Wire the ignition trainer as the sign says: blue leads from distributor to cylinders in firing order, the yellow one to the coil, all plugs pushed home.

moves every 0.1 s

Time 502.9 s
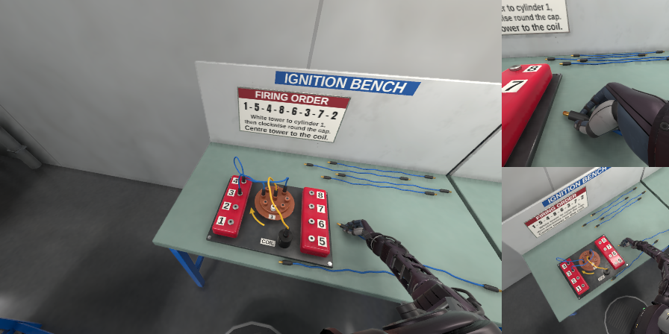C545 R597682344445575537556500583003t513527604i514549605m506537560r492534553l482533548e588607262

Rt501512496i502490496r500500498
Rt500510497i499490496m500500497r500500498l501500498
Rt501511497i497488496r500500498l500500498
Rm500500497r500500498
hold
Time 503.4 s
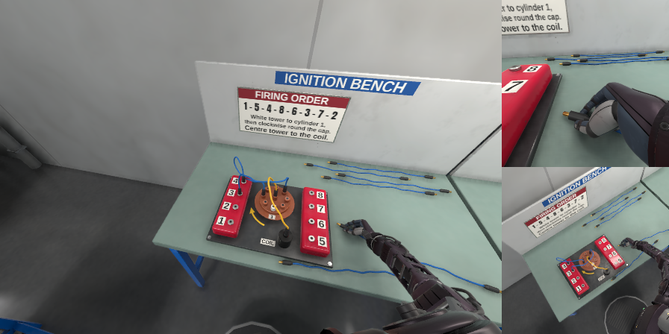C545 R597682344445575537556500583004t513527604i513550606m506537555r492533550l482533545e588607263

Rm500500498r500500498l500501498
Rm500501498
Rr500501498
Rl500501499
hold
R498498500
R497487501501499499500t501513496i502487495r500501499
R494473503502498497500t501512497i502488496
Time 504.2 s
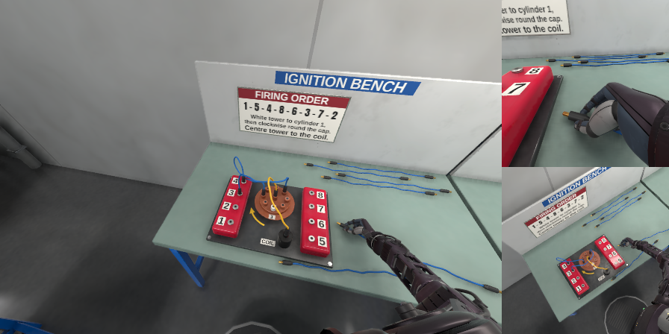C545 R597679344445575538556499583004t513526604i513550605m506538553r492535547l482535543e590606261

R486458506504496492500
R477450508506494487500t501515495i502486495r499501500
R470449508507492484500t502517494i503484493
R467452506507490483500t502519493i503481492e523465499
R465456502506490483500t503521491i504479490e520464505
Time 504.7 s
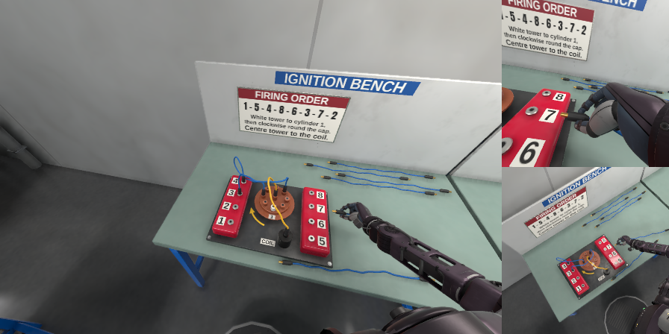C545 R587659348458582539545481587004t512527604i517549606m506538553r491536547l482535543e603591255

R465459499506490483500t503524490i500477489e517465508
R465464493505489483500t507524490i497477488e513467510
R464467488505489482500t510524490i501477488e510470510
R463471483504489482500e508472509
R462475480502489482500
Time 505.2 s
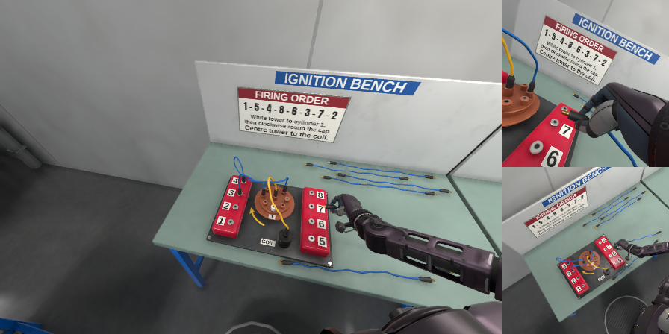C545 R569640342479589541518462591004t514527605i514549605m506538553r491536547l482535543e610574260

R460479478501489482500
R458484476501489482500
R456490475501489482500
R454496475501489482500
R451503476501489481500t501522491i503481491
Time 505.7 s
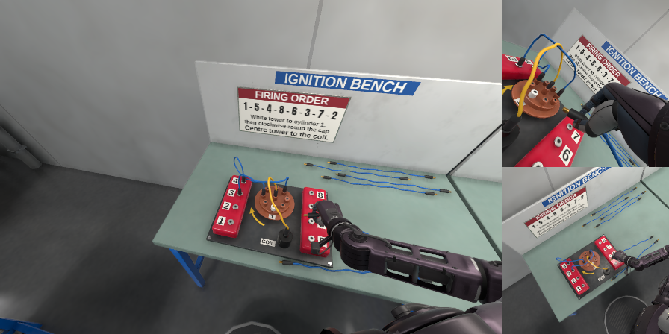C545 R549635330500591541489460591004t516527605i514549605m506538553r491536547l482535543e608578261

R449509479501489481500t500515495i501488495m500500499r500501499
R448515482501489481500t499512496i501491497
R447518486501489482500e462551505
R448521492501488482500i502489496e458546509
R450522498501488482500t499512496i502487495e455543507
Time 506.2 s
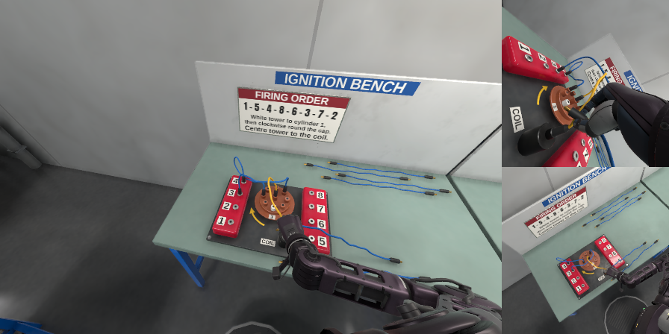C545 R525643324520587545461466585004t516527604i513550605m506538552r491536547l482535543e592603262

R455521506501489481500t499511497i502488496e454539502
R460519513501489481500t499514496i503486495e454533503
R469514525501489481500t499517494i503484494e462520514
R478509536501490482500t499519493i503481492e471508527
R489503547501491482500t500521492i503479491e480496537
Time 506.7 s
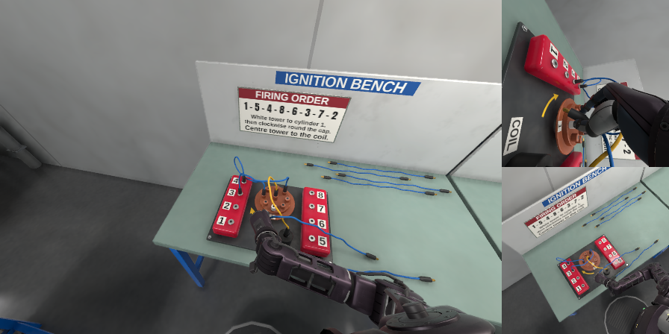C545 R510650335538577551438480576004t515527604i515550606m506538552r491536547l482535543e572617268

R497499554500491482500t501523490i503477489
R504497556500492484500t501524489i503476488
R507497552500493487500
R508501541500495490500t500524490
R506505528500496493500
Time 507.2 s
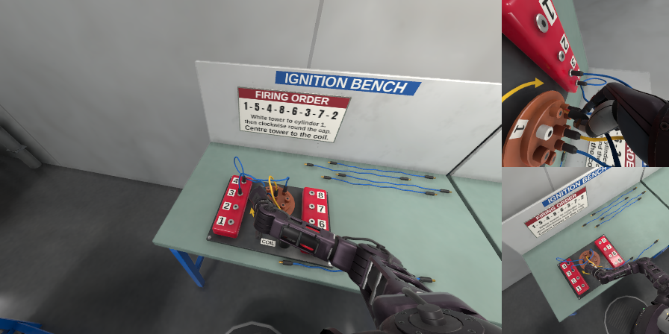C546 R513649358549567556427495569003t515528604i513550605m506538552r491536547l482535543e566611284

R503505514
Rt499521492i504479491
Rt498513496i503486495
Rt498511496i502489496
hold
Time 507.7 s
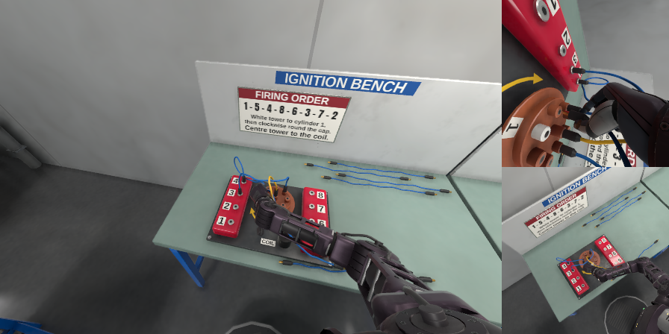C545 R514651362549566557426497567004t514527604i514550605m506538552r491536547l482535543e565611286

hold
hold
R499500499
hold
hold
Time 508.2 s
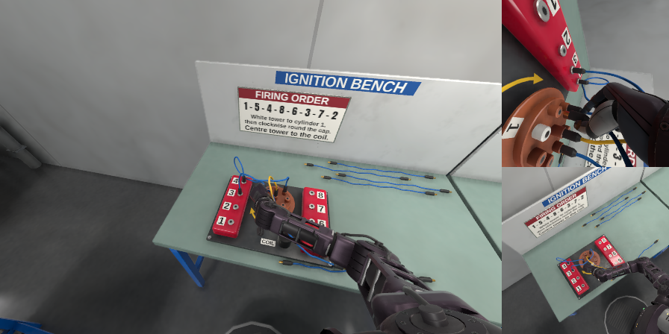C545 R514651362549566557426497567004t513527604i513550605m506538552r491536547l482535543e565611286

R499502498498500498500
R498504498496500496500
R498504499
R499503499
R499503499
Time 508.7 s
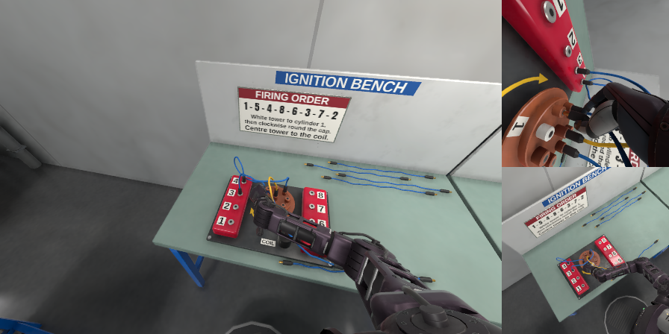C546 R513653361552566555426502567004t513527604i513550605m506538552r491536547l482535543e564611287

R499503499
R499503499
R499502499
R499502499
hold
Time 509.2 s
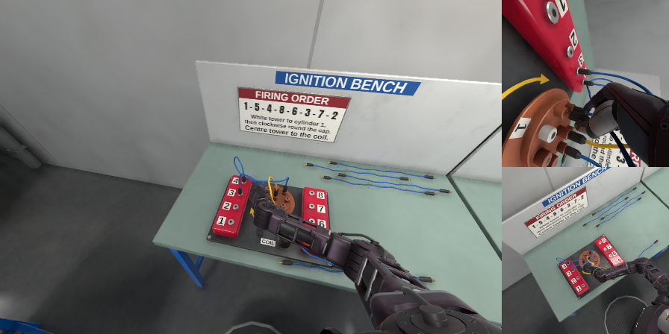C545 R513654361552566555426502567004t512527604i513550605m506538552r491536547l482535543e564611286

Rt501514496i502486495
Rt502517495i503484494
Rt502519493i503481492
R500502499t503527488i505473487m500500501
R501505499t504531484i502469482
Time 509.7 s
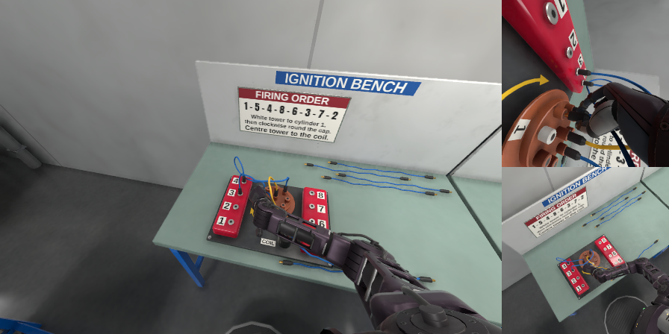C545 R513654361551566555426502567003t511528604i518549606m506538553r491536547l482535543e564611286

R503508498t505531484
R503509497t507531484i504468481
R503509497
hold
hold
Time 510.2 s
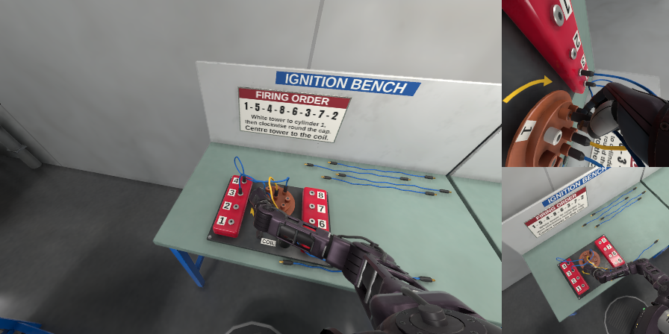C545 R513656361551566555426501567002t508528604i513550605m506538553r491536547l482535543e564612286

hold
R503504500499501499500
hold
hold
R501503499t506525490i505474488
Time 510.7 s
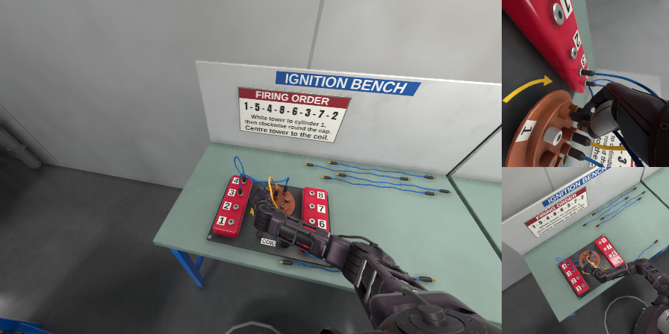C545 R513656361551566555426502567003t508528604i513550605m506538553r491536547l482535543e564612286

R500502499t502509497i502491497
R499501499t500499500i500501500
R500500499t500497500i499503500
R500492500500501501500t500497500
R501484501500502502500t501498500
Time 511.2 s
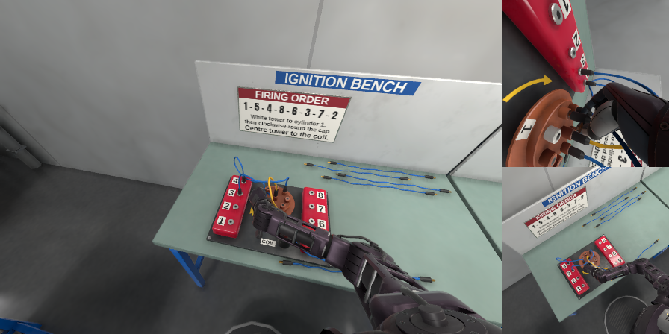C546 R513654360552566554427501568008t508525604i513554606m506538553r491536547l482535543e563612285

R500485501
R500492500500501501500t502500500m500499503r500499503l500499503
Rt503500501m500498504
Rt503500501m500499506r500498506l501498505
Rr500500503l500500503
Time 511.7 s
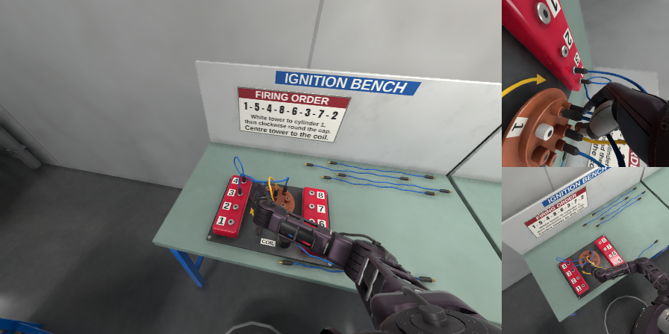C545 R513651361551567553428500569007t511525605i513554606m506536558r491534551l482533547e564611286

Rt502500500m500500504r500501503l500500502
R499498499m499501503r500500502l500500501
Rt501506500i501493500m499500503r500499503l501499502
R499500500t501505500
R499502500t500505500i501492500m500500501
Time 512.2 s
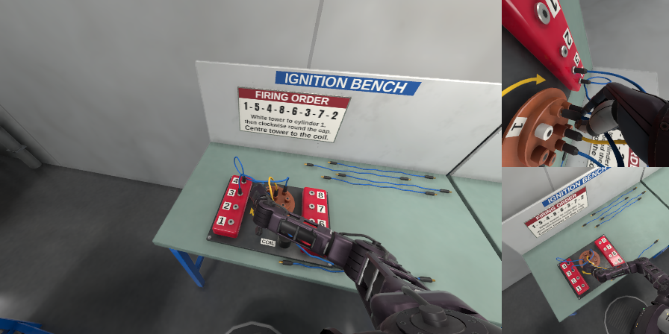C545 R513651361551567553428500569002t513528605i513549606m505536562r491534555l482533550e564611286

R500504499t500502500i500497499e501498501
R501504499499500500500t501507498i501492497m500500499
R502503501496500501500t502512496i502486494m500500497r500500498l500500498
R501503502494500502500t503517494i503484493
Rm500500497r500500498l501500498
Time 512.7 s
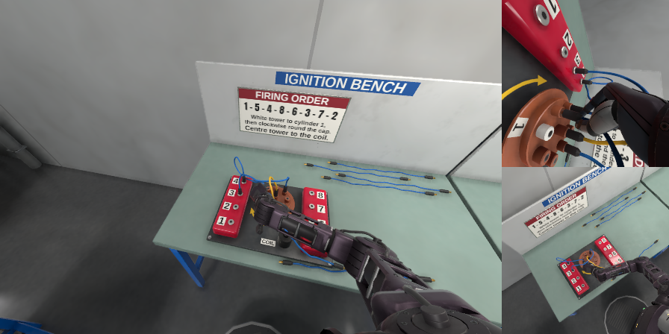C545 R514652361550570551427502569001t512528605i513547606m505536560r491534554l482533548e565610288

Rt503518494i504482493m500500497r500500498l501501498
Rr500500498
R501503500m500500497r500500498l500500498
Rl500500499
R500502500t502513496i502488495m501500500
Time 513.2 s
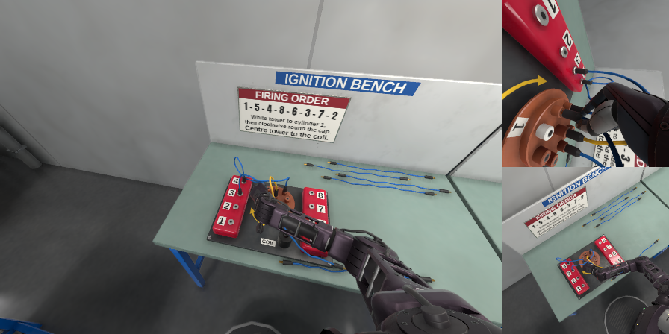C545 R514652362550571550427502569000t511529605i513547606m505537556r492534551l482533546e565609288

R500500500t502503499i501498498m500500504r500500502l500500501
Rt501497500i499505499l500498503
R499500500t501496500i499506499
R498500499503500499500t501496500i499506500m500500502r500500502l501499502
R498499497506500498500t501498500i500503500m500500502
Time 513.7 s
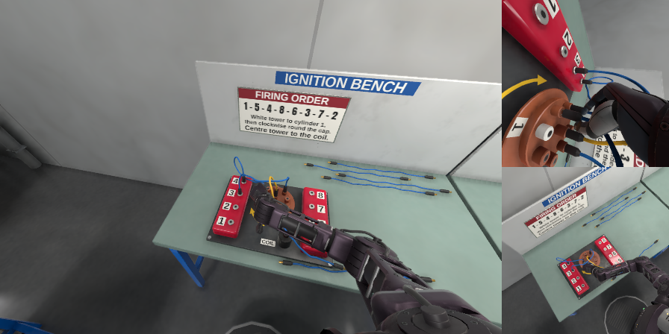C546 R514652361550569552427502569007t512525605i513554605m505537561r492534554l482532549e564610287

R498499497505500498500i500501500r500500502l500501501
R499499498m500500501
R499500499
Rt500501500
hold
R500499499
R500497499
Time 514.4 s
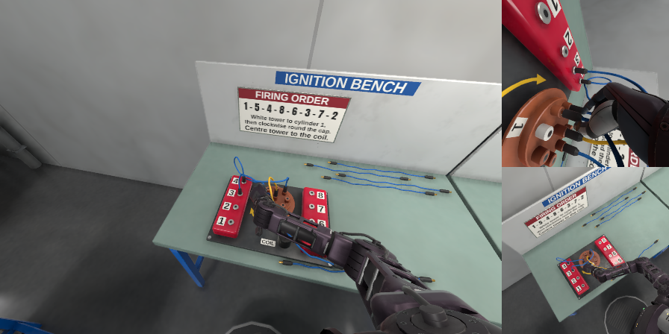C545 R513652361551567554427500569007t513525605i513554605m505537562r492534555l482532550e564611286

R500498499t500505500i500496500
R500500499
R500502499t500505500i501496500
R500503499t500501500i501495500
R500504500498500500500t500502500i500499500
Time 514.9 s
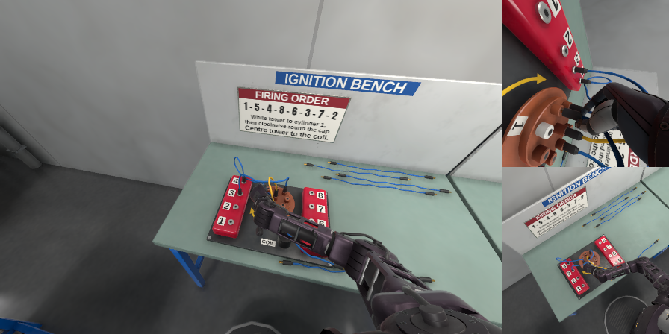C545 R514652361551567554427500569001t512529605i513550606m505537562r492534555l482532550e565611286

R500503502495500500500t501507498i501494498m500500499r500500499
R500502502494500500500t502514495i502489495m500500497r500500497l501501498
Rt503516494i502486494
Rt502516494i502485494m500500497l501500498
R499502500m500500497r500500498l500500498
Rr500500498
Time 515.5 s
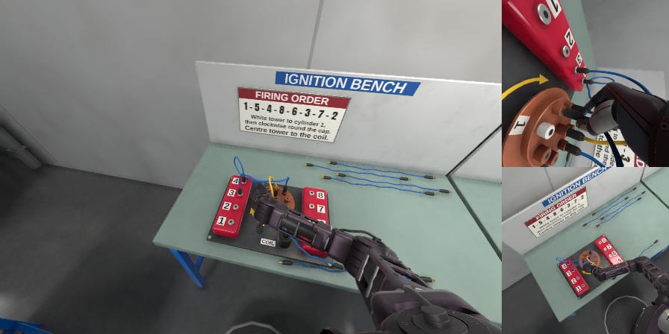C545 R514652361551570550427504569000t511530604i513549605m505537558r492534552l482533547e564610288

Rt503519493i503483493m500500497r500500498l500500498
R500504500498500499500t505528486i506474486r500500498
R501507500497500499500t506532483i507470483m500500498r500500498l500501498
R502512499m500500498r500501498
R503517498
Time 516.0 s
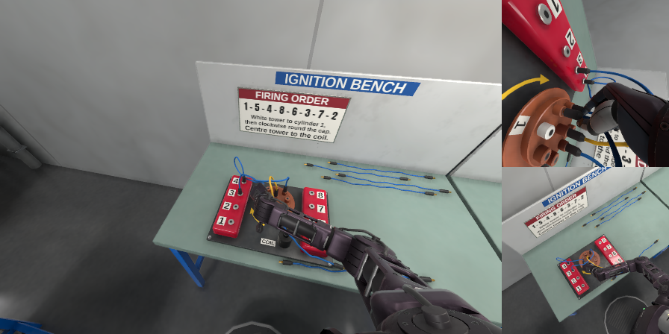C545 R514652362551570549427505569000t511532604i513549605m506537555r492534549l482534545e564609289

R503518498m500501498r500501499l500501499
Rr500501499
R501511499
R500506499t508530484
R499502500t506522490i504477489m500500502r500500501l500500501
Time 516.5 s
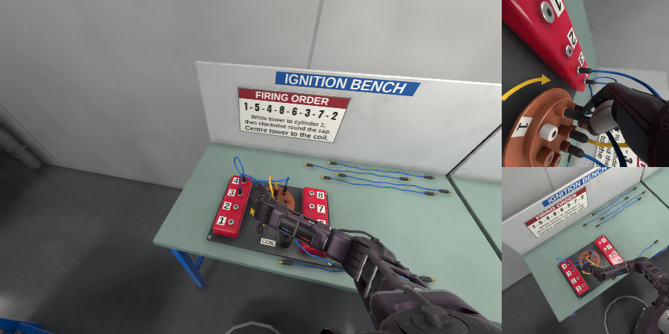C545 R514654362551570549427505569000t509532604i513550605m506538553r492536548l482535543e564610289

R498499500t504505497i501493497m500499503r500500503l501499503
Rt503492500i500505500m500499508r500498507l501498505
R498500499t502491501i499507501m500499504l500499503
Rt502491501i499508501m500500502
Rt501495501i499504501m500500502r500500502l500500501
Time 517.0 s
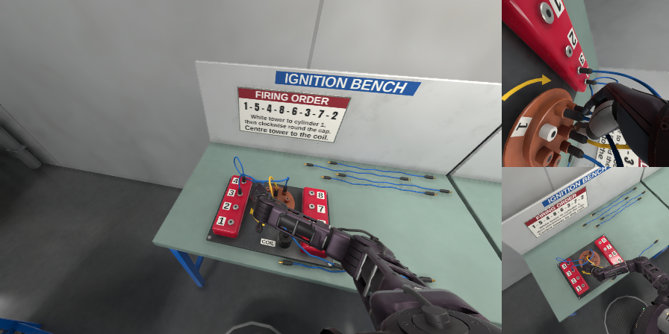C545 R514654362552571548427506569010t512523604i513556605m506537559r492534554l482533548e563610288

Rt500499500i500501500l500499503
R495497491500501500500t500498500i500503500
R486494476501503499500t500498500m500500502l500500501
R480494460502505498500i500502500
R478498448503507498500
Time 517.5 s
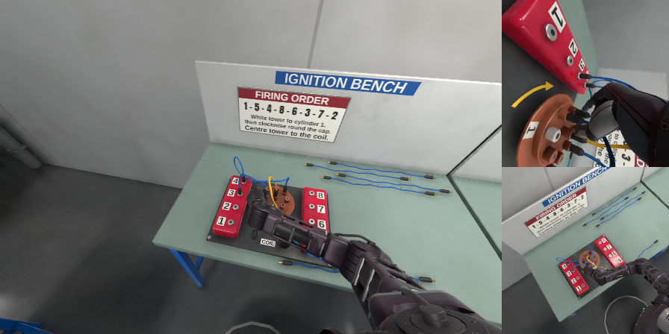C546 R510652354554570547430506571015t513520605i513560606m506536562r492534555l482533550e561612285

R481503442503509498500e478532456
R486506439503511499500e467541430
R496504440503513499500e466537414
R509499441503514501500e475523415
R523492448503514503500e488510422
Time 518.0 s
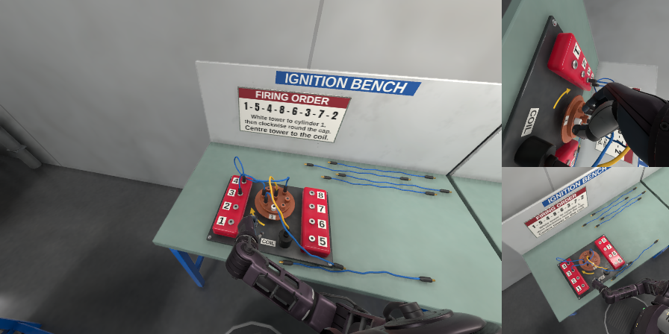C545 R506653325562568539444503583016t513519605i513560606m506536562r492534555l482533550e549627254

R536485460503514505500e498501429
R547482472503514507500e501495436
R554482481502514507500e508492449
R558487485501515507500e518490465
R559494488500516507500e525489476
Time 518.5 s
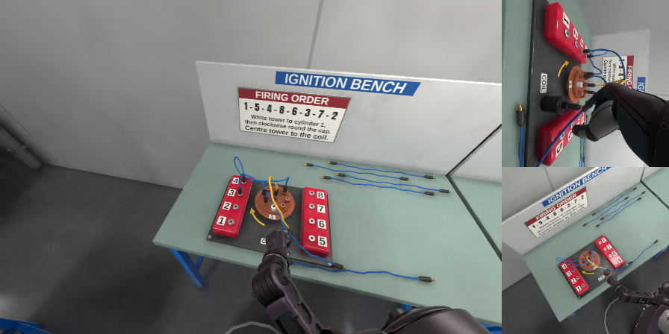C545 R529645311561574527466494594016t513519605i513560606m506536562r492534555l482533550e552625227

R558502490499516507500e525489480
R558508491498516506500e514489477
R558511491498515505500e513489479
R558513490498514505500
R558512492498513505500
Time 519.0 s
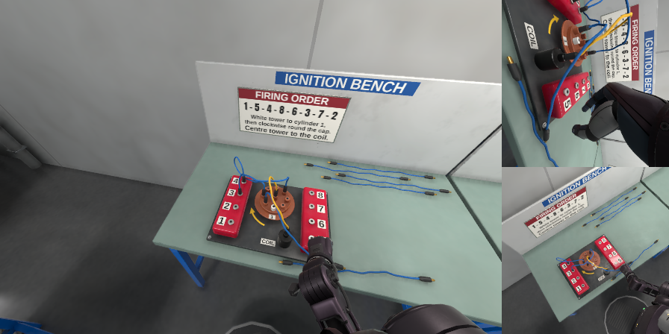C545 R555649306558581511489495599016t513519605i513560606m506536562r492534555l482533550e562620217

R559512493497512505500
R559511493497511505500
R559511492498511504500
R556511490498509504500
R552511487499507503500
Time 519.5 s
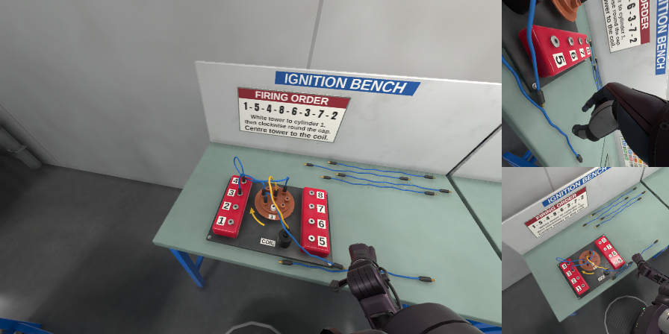C545 R587655301550586496510499599016t513519605i513560606m506536562r492534555l482533550e574612214

R539508488499505502500
R520504493
R505500499
hold
hold
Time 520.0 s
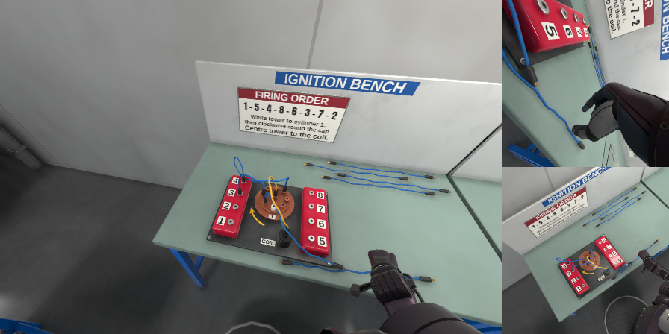C545 R597657297548587493515500599016t513519605i513560606m506536562r492534555l482533550e578608211

hold
hold
hold
R498501502
hold
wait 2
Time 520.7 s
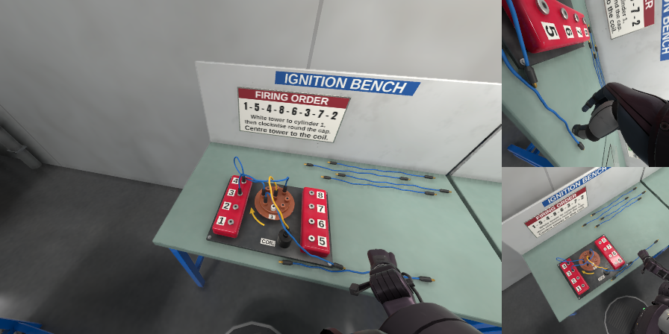C545 R597657298549587493514500599016t513519605i513560606m506536562r492534555l482533550e578609212

R486495505500501506500
R471492510499501512500e503504511
R459495516500502515500e498510516
R455503519501502514500
R459512520503502512500
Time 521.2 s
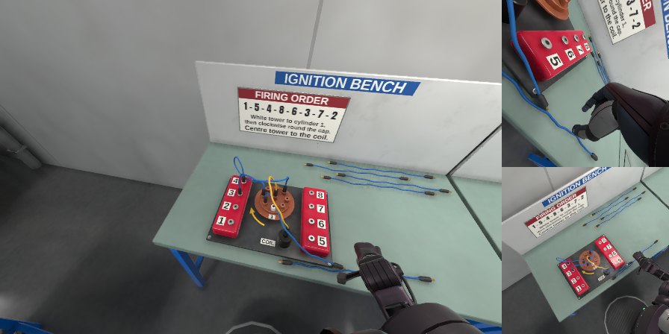C545 R585656302535593492516502599016t513519605i513560606m506536562r492534555l482533550e576612217

R468519518504502510500
R481523511503502507500
R491521505
R497514501501500501500
hold
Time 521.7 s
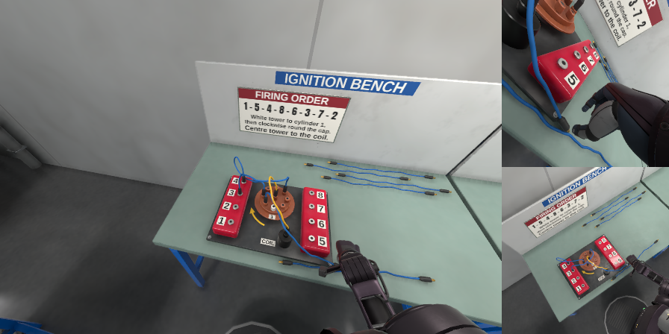C545 R574666308523597495519500598016t513519605i513560606m506536562r492534555l482533550e570618221

hold
hold
hold
R501512501500501501500t500501500i500498500
R502524501500501502500
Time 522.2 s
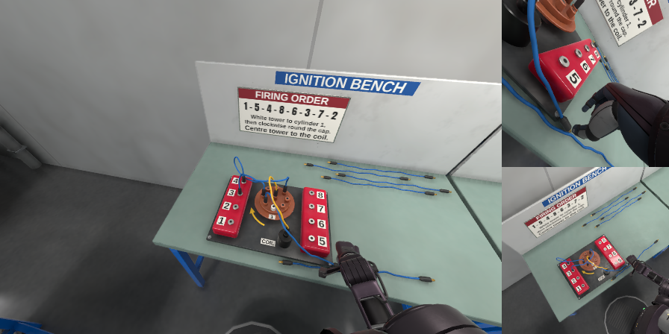C545 R575669308522597496519500598015t513520605i513559606m506536562r492534555l482533550e569618221

R502530501500501502500
R502526501
R501521500
R500515499
R499508500
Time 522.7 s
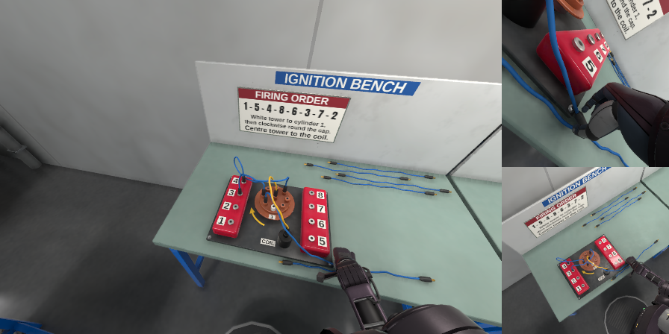C545 R576680308521598496520500598014t513520605i513558606m506536562r492534555l482533550e567620222

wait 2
R499500500
hold
Rt500505500i500494500
R499499500
Rt500505500i500493500
Rt500505500i501493500
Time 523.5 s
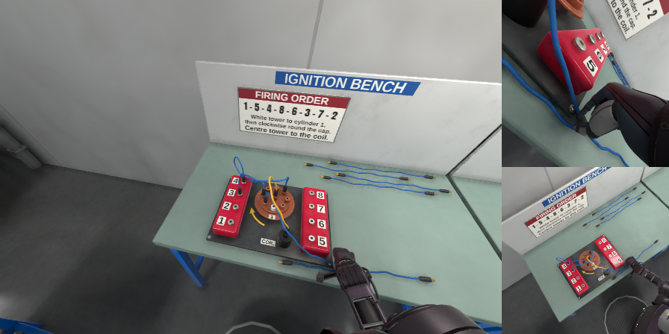C545 R576680308521598496520500598008t513524605i513553606m506536562r492534555l482533550e566620222

Rt500505500i501493500
R499500500t500506498i501493497
Rt501515494i502485493m500500498r500500498l501500498
Rt503524490i505477488m500500497
Rt503526489i505476488r500500497
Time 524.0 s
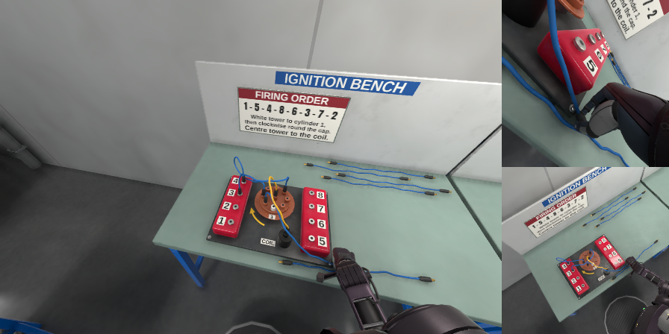C545 R576680308521598496520500598004t513526604i513549605m506537561r492534554l482533549e566620222

Rm500500497l500500498
Rr500500498
Rm500500497r500500498l500500498
Rr500500498l501501498
hold
Rm500500497r500500498l500500498
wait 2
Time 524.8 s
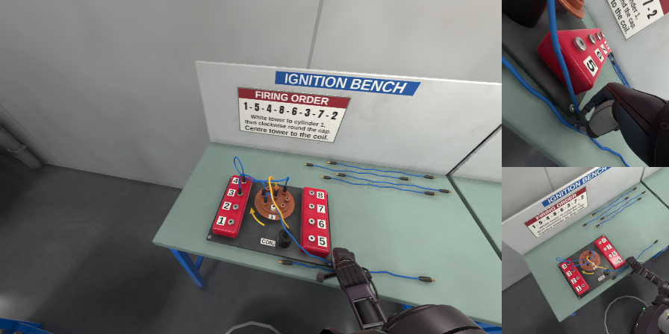C545 R576680308521598496520500598003t513527604i513549605m506537554r492534549l482533544e566620222

R498487502500500502500m500501498r499501499l500501499
R497472505501500505500
R493457512502500510500
R490451517502500515500r500501499l500501499
R487451521502500519500
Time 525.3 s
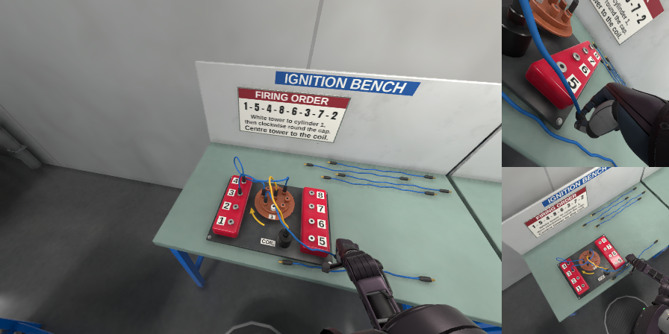C545 R573666312509600498520501598004t513527604i513549605m506538553r491535548l482535543e573617224

R486455523503500521500
R486461522503501521500
R486466521504501521500
R486472518505501521500
R487477517506502521500
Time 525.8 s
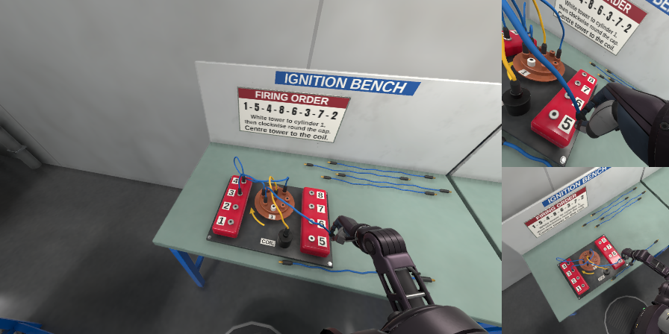C545 R565647322474596504520502598004t513527604i513549605m506538553r492535547l482535542e579615231

R488484514506502521500
R489490512507501521500
R490496509507501520500
R491501508507501520500
R491507506506500520500
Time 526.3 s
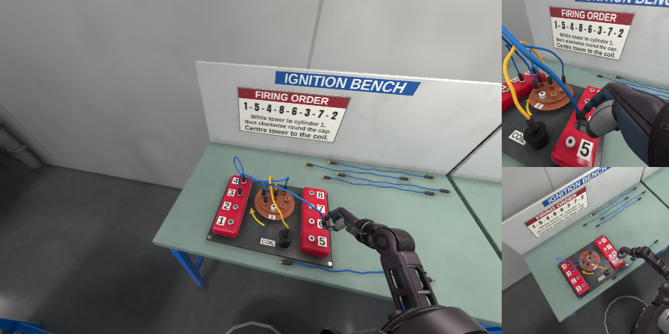C545 R560642328442581514522499598004t513527604i513549605m506538553r492535547l482535542e578617233

R491513503505499521500
R492522498504499521500
R493528495503499519500
R494530494502500513500
R496527496501500508500
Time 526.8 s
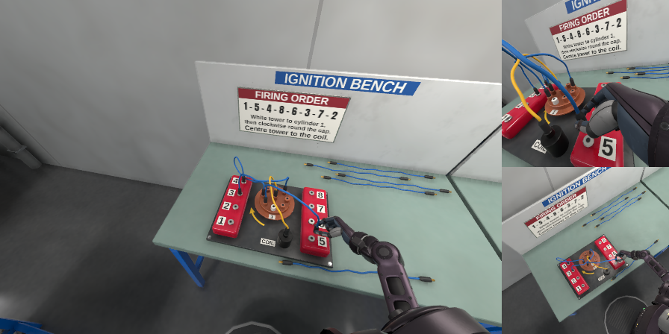C545 R556652327420557518521499598004t513527604i513549605m506538553r492535547l482535542e572620232

R497517498t505525490i505477489r500501499
hold
R499501499
hold
R499500500
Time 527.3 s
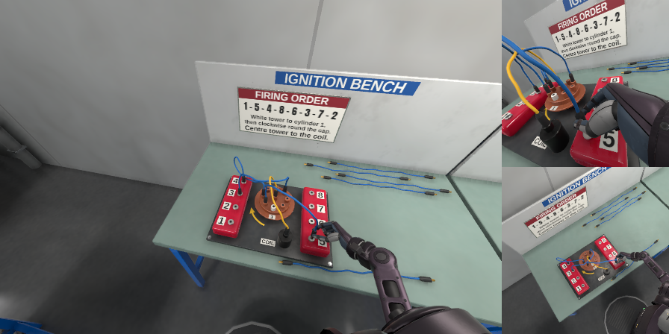C545 R555657327418555518521500598003t514527604i513549605m506538553r492536547l482535542e570621233

hold
R499501500501500501500
R501504500504500502500t502524489
R501506500505500503500
R500505500504500502500
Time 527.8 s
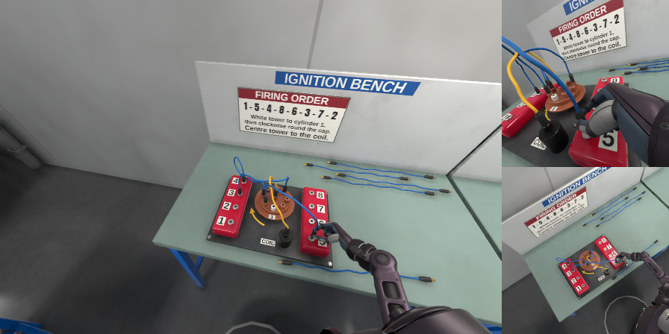C545 R556658327417552520521497598003t514527604i513549605m506538553r492536547l482535542e568622234

R499503501
R499503500
R499503500
R499503500
R499502500
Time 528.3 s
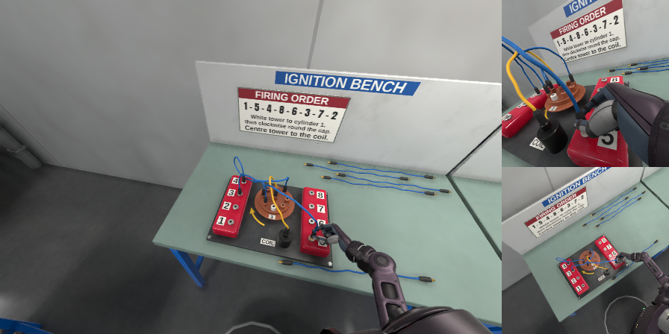C545 R556659327417551521521495598003t514527604i513549605m506538553r492536547l482535542e567622235

hold
hold
hold
R499503500t502528488i506473486
R499506500t502531485i506470483
